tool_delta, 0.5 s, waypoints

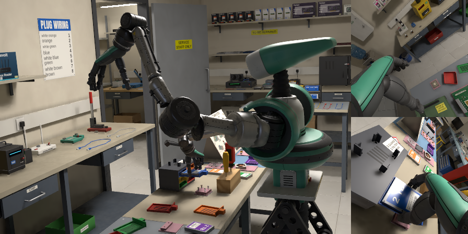R 56 662 2099, 5 100 -2, 49 0 87, 70, tips 15 4 125, 23 89 126, 6 90 125, -10 42 56, -22 41 51. L -212 138 1392, 0 100 0, 91 0 -41, 96, tips 15 12 123, 21 -106 124, 4 -106 125, -13 -107 122, -28 -104 102. Base. Camera 763, -1 18 98, 100 6 0

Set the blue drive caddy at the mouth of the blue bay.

R508500499501500500485t503543492i498475498m500480497r500500500l501499501 L500500500 B500500500
